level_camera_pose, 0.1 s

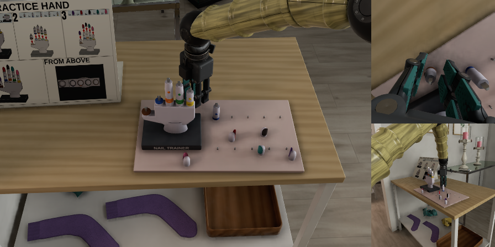R 25 819 844, 0 100 1, 64 0 -77, 32. Camera 869, 0 74 67, 100 1 0
R506705461500600501564500423032

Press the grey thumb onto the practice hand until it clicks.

R506707461500600501564501423032
